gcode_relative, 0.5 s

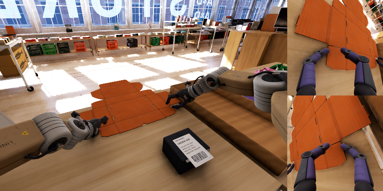R 612 -490 27, 61 29 -74, -34 -75 -57, 29, tips 0 -23 146, 0 22 147. L 617 -99 27, 66 -42 -62, 6 -80 60, 30, tips 0 23 146, 0 -23 146. Base. Head -28 30. Camera 110 -46 466, 76 -41 -50, -47 -88 0

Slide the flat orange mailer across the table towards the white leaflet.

T1 G91 G1 X-8.9 Y44.0 Z1.2 A0.1 B2.0 C0.4 S33.6
T1 M100 (index) 0.0 -0.1 -1.1
T2 G91 G1 X-8.2 Y37.0 Z0.4 A-0.1 B3.8 C1.8 S32.8
T2 M100 (index) 0.0 1.4 0.4
